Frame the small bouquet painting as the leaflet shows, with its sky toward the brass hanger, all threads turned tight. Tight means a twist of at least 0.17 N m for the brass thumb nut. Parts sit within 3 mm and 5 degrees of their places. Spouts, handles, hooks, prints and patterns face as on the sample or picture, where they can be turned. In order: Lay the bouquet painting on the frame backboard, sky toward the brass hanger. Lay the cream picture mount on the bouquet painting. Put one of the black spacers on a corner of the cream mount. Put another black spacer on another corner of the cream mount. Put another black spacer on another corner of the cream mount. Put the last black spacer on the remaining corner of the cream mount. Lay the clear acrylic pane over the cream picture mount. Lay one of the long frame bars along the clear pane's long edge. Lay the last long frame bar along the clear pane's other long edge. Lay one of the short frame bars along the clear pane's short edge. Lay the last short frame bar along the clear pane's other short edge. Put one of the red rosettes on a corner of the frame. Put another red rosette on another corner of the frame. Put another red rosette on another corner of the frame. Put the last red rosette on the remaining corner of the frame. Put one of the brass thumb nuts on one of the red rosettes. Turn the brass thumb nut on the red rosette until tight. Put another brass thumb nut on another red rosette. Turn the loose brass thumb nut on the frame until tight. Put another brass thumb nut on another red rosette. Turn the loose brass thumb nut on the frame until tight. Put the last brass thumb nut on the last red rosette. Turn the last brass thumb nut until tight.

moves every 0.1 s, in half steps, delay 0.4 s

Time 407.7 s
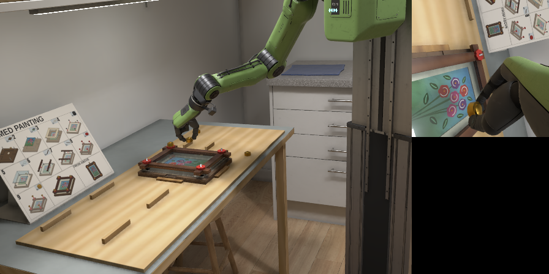C517 R473625664513587547401513502010t515529624i515564626m506544564r490543557e551567685

R478512569500534511500t500507498i501492497
R479512565499532513500t500509498i502491497
R484508554500526511500t500510497i502490497m500501499r500500499
R491504540499518506500t500512497i502489497
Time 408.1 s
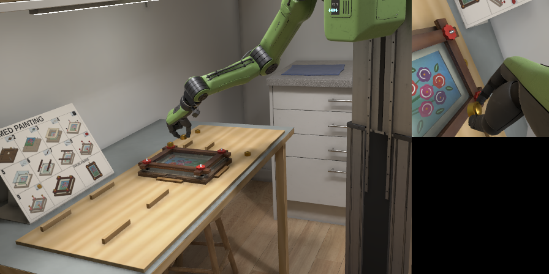C517 R467627679519588543404507528010t515529624i515564626m506544564r490543557e545564685

R495502520500508504500t500510497i501490497r500501499
R499500506t500505499i500494499
R501498503m500499501
Rr500499501
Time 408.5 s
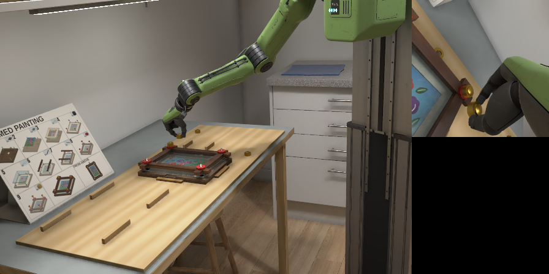C517 R464630690521590538412501547010t515530624i516564625m506545564r490543557e542562685

Ri501493498
hold
B498500502
B490500508
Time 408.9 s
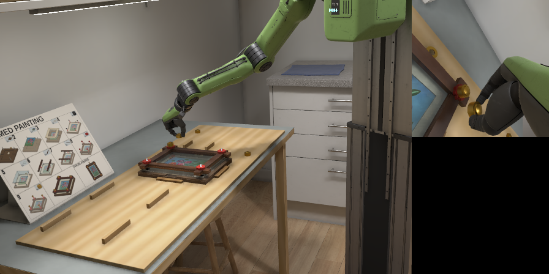C517 R464630691520590538412500547010t515529624i515564626m506544564r490543556e542562686

B479500518
B468499529
R506496501 B459498538
B451498545
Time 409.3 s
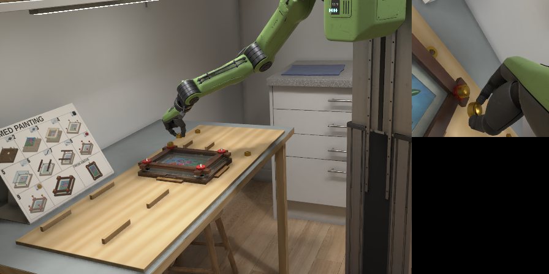C517 R464630691520590539412500547010t515529624i516564625m506544564r490542557e543562686

R501498498 B444497549
B438497554
B434497556
B433496558
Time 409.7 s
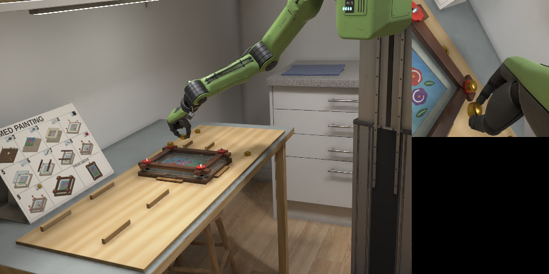C517 R470630684516590540407500537010t515529624i516563625m506544564r490542557e549562688

B433496560
B435496557
B438497552
B443497548
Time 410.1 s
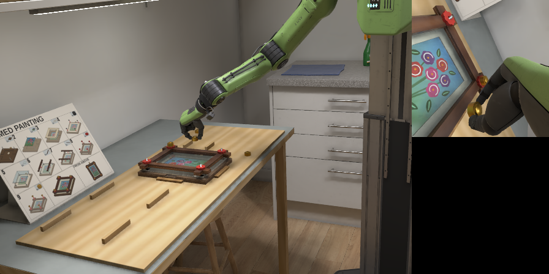C517 R482630676509590543402500521010t515529624i516563625m506544564r490542557e559562693

B450498542
B460498535
B469499527
B479499518
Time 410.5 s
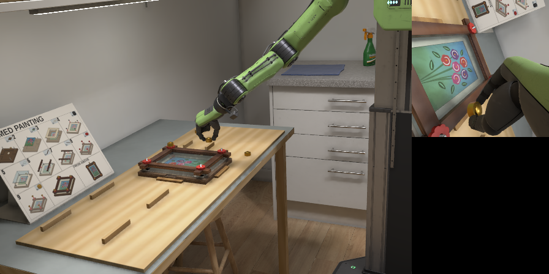C517 R495629670502590543400500504010t515529624i516563625m506544564r490542557e568562699

R499502498 B490499508
hold
hold
hold
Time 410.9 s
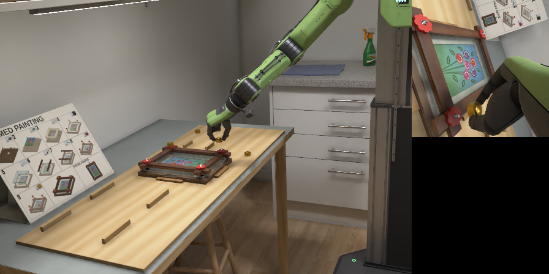C517 R502629668498590543400500496010t515529624i516563625m506544564r490542557e572562703

hold
hold
R505504507 B500500500
R504510509500498500500
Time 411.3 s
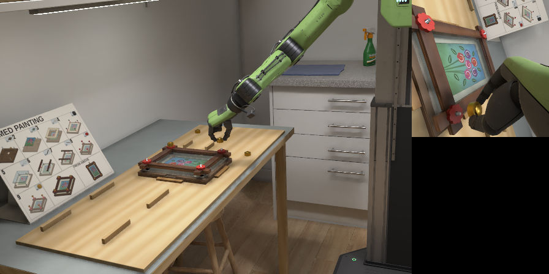C517 R502630668498590544400500495010t515529624i516563625m506544564r490542557e572562704

R505514507500490500500
R505514504500480500500
R506512501500478500500t501507498i500495498m500500501r500500501
R504508499500482500500
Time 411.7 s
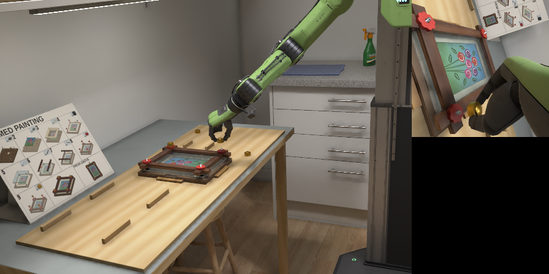C517 R503631669498590543400500495010t515529624i516563625m506544564r490542557e573562705

R502504499500490500500
hold
Rt500505499i501493499
hold
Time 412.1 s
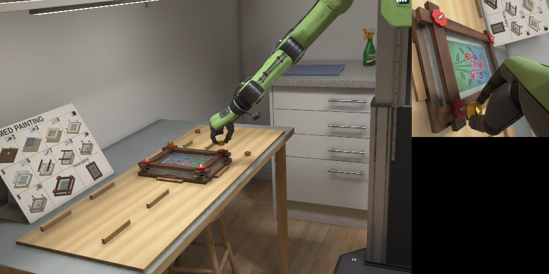C517 R503633670492590543402500481010t515530624i515564625m506544565r490542558e574561708

hold
R502502499500496500500
R502502499500494500500
R500504500500492500500
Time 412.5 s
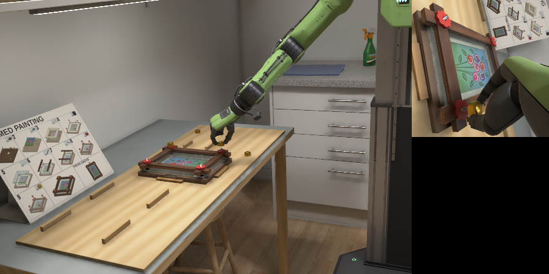C517 R503633670491590543402500479010t516530624i515564626m506544565r490542558e574561709

R499502498500492500500
R502502499500492500500
R500502497500492500500
R500504497500492500500
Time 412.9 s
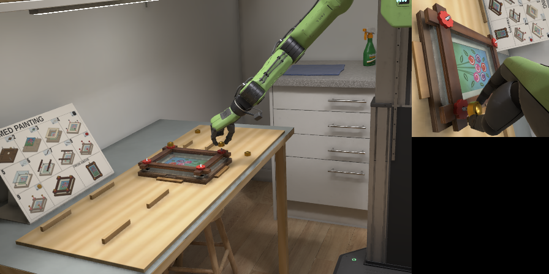C517 R503634669489590542403500476010t516529624i515564626m506544565r490542558e574561710

R502504499500492500500
R502504499500492500500
R502504499500492500500
R500504500500492500500
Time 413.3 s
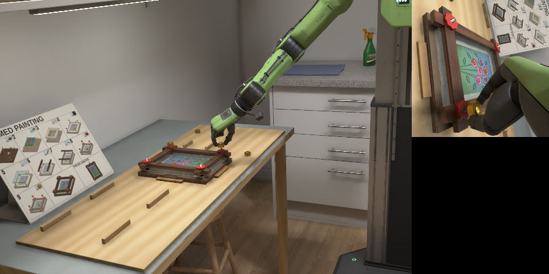C517 R503635669487590542405500470010t516529624i515564626m506544565r490542558e574561711

R500504500500492500500
R502504499500494500500
R503504500500494500500
R501504502500494500500
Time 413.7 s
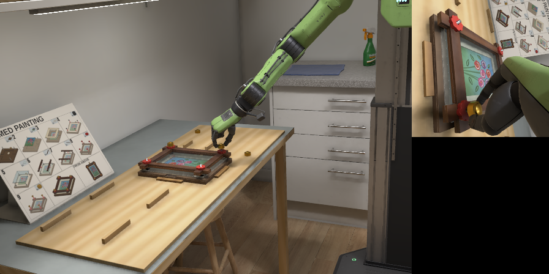C517 R503636669484590541407500464010t516529624i515564626m506544565r490542558e575561712

R500502500500494500500
hold
hold
R500502500500498500500
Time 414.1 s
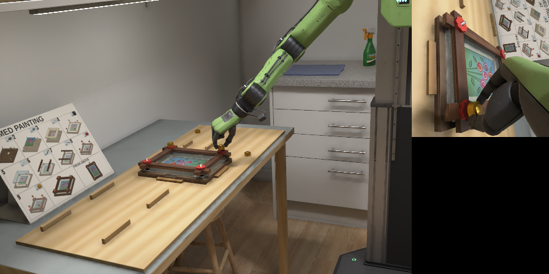C517 R503637669482590540409500460010t515529624i515564626m506544565r490542558e575560713

R501502502500496500500
R501504502500496500500
R500502500500496500500
hold
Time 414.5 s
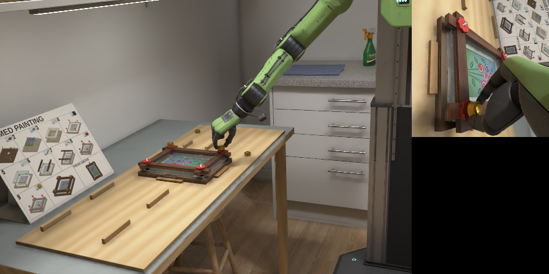C517 R503637669482590540409500458010t516529624i515564626m506544565r490542558e575560713

R500502500500498500500
R500502500
hold
R500500500498504501500t499508498i501491497
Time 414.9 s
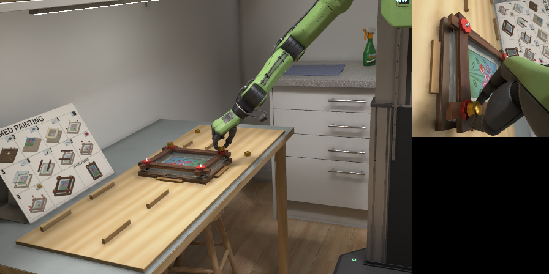C517 R503637669481590539410500455010t516529624i515564626m506544565r490542558e575560714

R498500501496522498500t499507499i501493498m500500499r500500499
R496500501493546497500
R496500501489570498500t500507498
R494500502487586499500
R493500505487594499500
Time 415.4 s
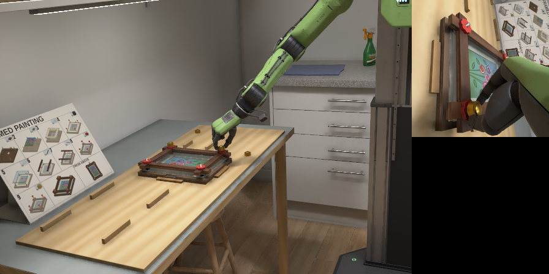C517 R503637669482590539409500458010t515529624i515563625m506544565r490542558e575561712

R493498505490594502500t502509498i501491498m500501499r500501499
R496498505491594504500t503511497i502490497
R496500505492594506500t503513497i502489497
R497500507491590509500t503515496i502487496
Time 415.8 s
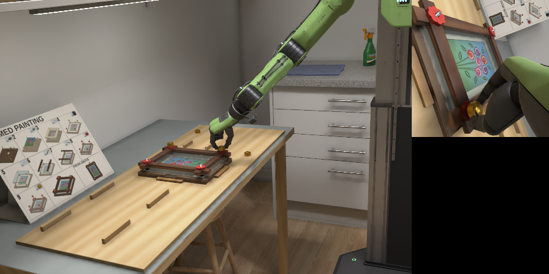C517 R503638669504594535401500511010t514529624i515563625m506544564r490542557e573565697

R499498506494584512500t504517495i502486495
R501498504494558509500t504518495i502485495
R500500503498524504500
Rt504517495
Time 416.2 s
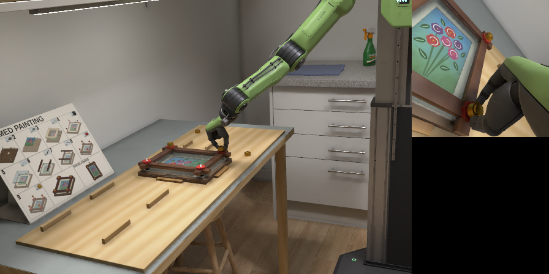C517 R503638669520596519432500573010t513529624i516562625m506545563r490543556e567561677

hold
Rt504515496i502487496
R497500500502480496500t501507498i501494498
R498500497504454492500t499500500i500501500
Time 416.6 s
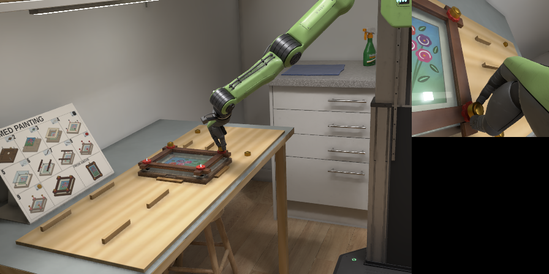C517 R503638669520597509460500592009t513529624i515562625m506545563r490543556e564556669

R498500497506430491500t499498500i500502500
R500502497507414493500t499497500i500503500
R503502498508404494500t499497500i500503500
R505502497511396495500
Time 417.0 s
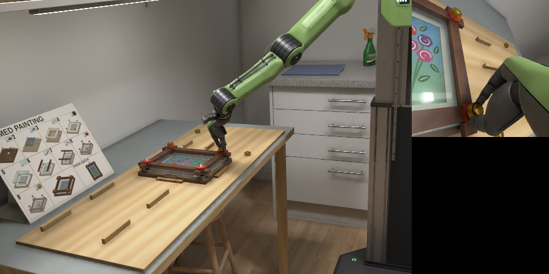C517 R503638669521597512451500587010t515529624i515563625m506545563r490543556e566559674

R505502494512390496500
R507502495514388500500t501500500i500501500m500499505r500498504
R509504496517388503500i500501500m500500506r500499505
R509504499516390506500i500501500m500500506r500499505
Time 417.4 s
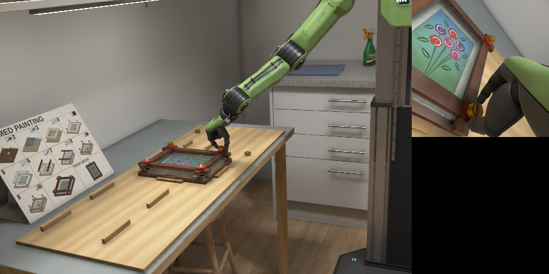C517 R503637669512595529408500539015t514525624i515566625m506545563r490543556e572565695

R510504500514390510500m500500502r500499505
R509504503512390514500m500500502r500499504
R509504506511390516500m500500502r500499504
R507504510509394523500
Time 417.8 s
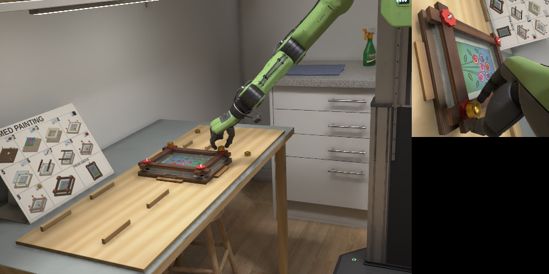C517 R503638669482590539409500458016t514525624i515568625m507544568r490542560e575560715

R505506511506400533500m500500502
R501504509501432529500m500500502
R501502504498472514500
Rm500500502
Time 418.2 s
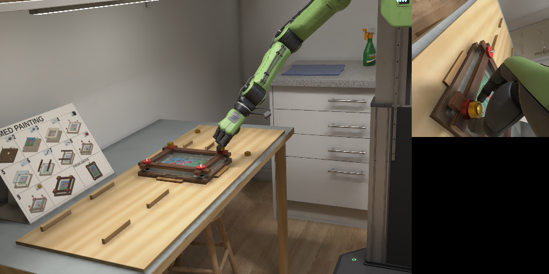C517 R504638669447583518468500405016t514525624i515568625m507544570r490541565e574551726

R500500497500500500500
hold
Rm500499501
R500502500499492506500t501505500i500496500
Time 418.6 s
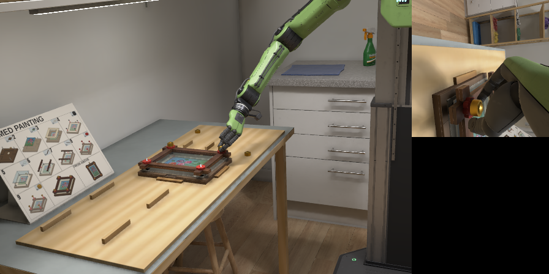C517 R503638669432573494508499400016t514525624i515568625m507544572r490541566e575552726

R501504504498474521500
R503504505497466527500i500496500
R503500505497480517500t500499500i500496500
R500498500500500500500t500503499i500496499
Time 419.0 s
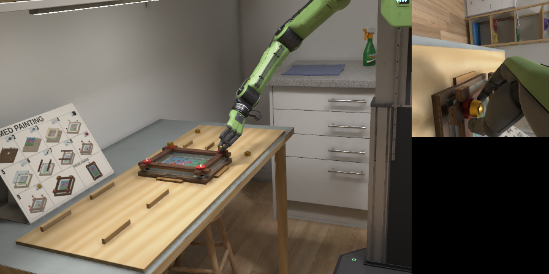C517 R503638669432573493509499400016t514525624i515568625m507544574r490541566e576552726

R499498496504518485500t501507498i501492498m500500497r500500497
R497496492505540472500
R494494492503566462500t501508498i501493498m500500497r500500497
R496494491497588461500t501509498i501493498m500500497r500500497
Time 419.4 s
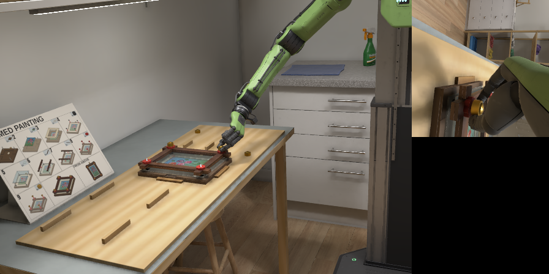C517 R503639669425563480525500403011t515528624i515565626m507543574r490541566e577554725

R496494491492602467500t501510498i501492498m500500497
R494494492488608476500t502511497i502490497m500500497r500500497
R494494492487612485500t502513497i501489497m500500497r500500497
R493494493486614488500t503514496i502487496m500500497
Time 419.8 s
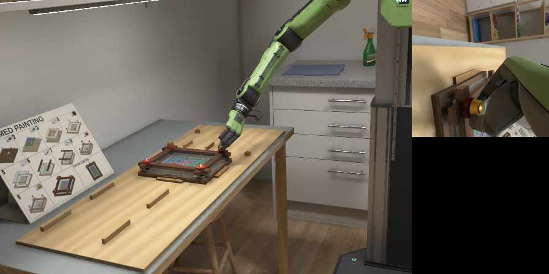C517 R503639669439579507488500401009t515530624i515563625m507543571r490541563e575551726

R491494494484614491500t503516495i502485495m500500497r500501497
R492494496482612495500m500500497
R493494497483612500500t503517495
R492494499484614501500m500501498r500501499
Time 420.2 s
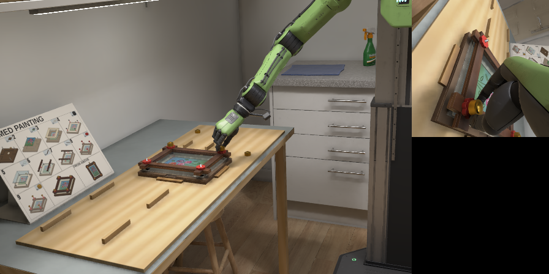C517 R503639669473589536420500440008t514530624i515563625m507543567r490541559e575560715

R493494500488614504500
R493494500490608507500
R494494499492594510500
R496494501492582510500
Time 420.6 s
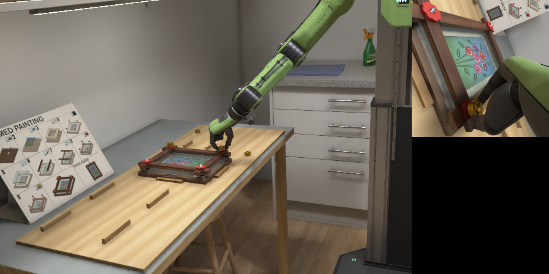C517 R503639670507594533402500520008t514530624i515562625m507544564r490542557e573565695

R496494501494562509500t506518495i502487496r500501499
R496494498496530505500
hold
R496494498
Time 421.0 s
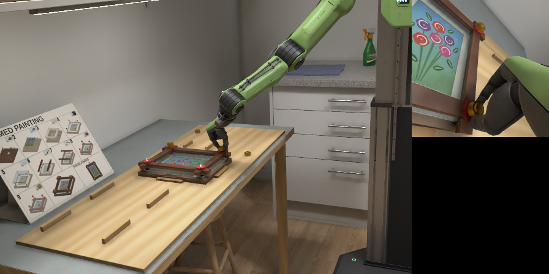C517 R503639670521597515442500582009t512530624i515562625m507545563r490542556e566559673

hold
hold
R494496495502472496500t503509498i501493498
R494496495504442492500t499500500i500499500
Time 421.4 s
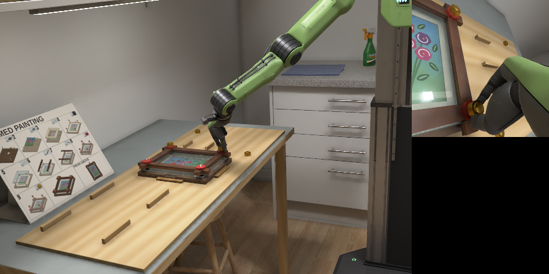C517 R503638670520597509461500592008t513530624i515563625m507545563r490543555e564556669

R494496495504422492500t499498500i500501500
R498498494505410494500t499497500i500502500
R501502494508400494500t500497500i500503500
R504502495511392495500i500503500
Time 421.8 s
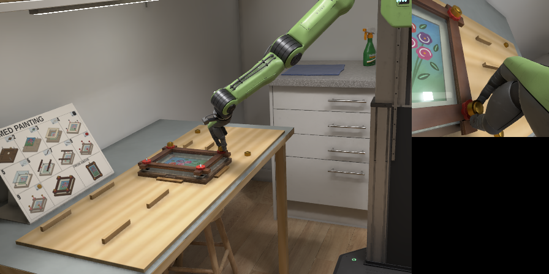C517 R503638669521597513449499586009t514530624i515564625m507545563r490543555e567560675

R507502493515388497500t500498500
R508504494516388499500m500500501r500499501
R509506496517388503500t501499500m500499505r500498505
R509506499515388507500i500501500m499500506r500498507
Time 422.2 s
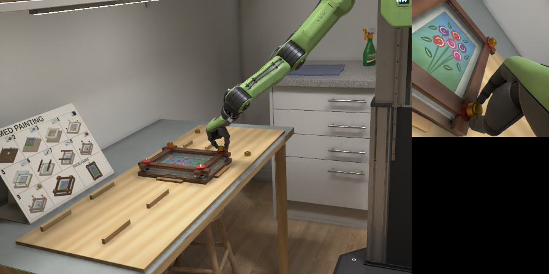C517 R503637669511595530406500534014t513526625i515566626m507545563r490543555e573564697

R509504503514388510500m499500506r500498508
R509504506512390514500t501500500m500500502
R507506507511392519500m500500502r500499504
R507506510508396526500m500500502r500500502
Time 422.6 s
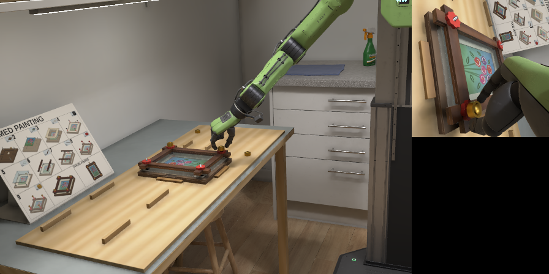C517 R503638669479590539412500453016t514525625i515568626m507544566r490542558e575559716

R505506511504408534500
R503504508500444524500m500500502
R501500502498480511500m500500502
Rm500500502
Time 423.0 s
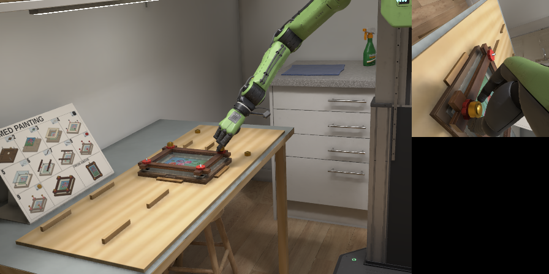C517 R503638669445582515474500404017t515525625i515569626m506544570r490540565e575551726

Rm500500502
hold
Rt500502500i500498500
R500502500499488508500t500506500i500494500
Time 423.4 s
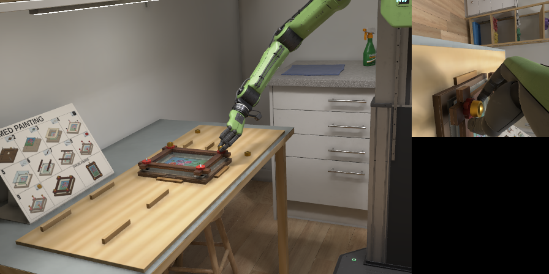C517 R503639669432573494508500400017t515525625i515569626m506544572r490540566e575552726

R502504503497468524500
R505504507497468527500t500506500i500494500
Rt500501500i500498500
R499498498501506494500t500507498i501491498m500500499r500500499
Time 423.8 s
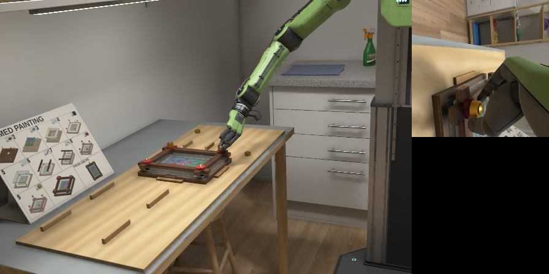C517 R503639669430571491512499401014t515527625i515567626m506543574r490540566e576552726

R498496494503524481500t501513496i502485495m500500497r500500497
R496498491504548468500t501518494i503481493
R493494490501574460500t502518494i503483494m500500497r500500497
R494494492495594462500t503520494i503483495m500500497r500500497
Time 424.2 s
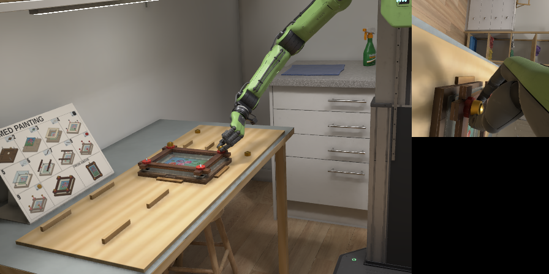C517 R503639669426564482524500403010t515529625i515564626m506544574r490540566e577554725

R494494492491604470500t503519494m500500497
R494494492488610479500m500500497r500500497
R494496495487612485500
R492496496485612489500i502482493m500500497r500501497
